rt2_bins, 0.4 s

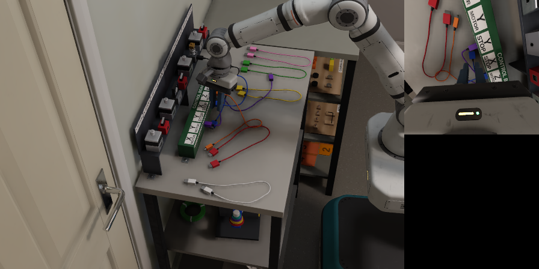R 653 10 75, 7 16 -98, 93 -38 0, 14. Base. Camera 438 1260 1314, 14 -66 -73, -99 -15 -6

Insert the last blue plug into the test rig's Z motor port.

0 132 135 118 128 128 140 223 128 128 128
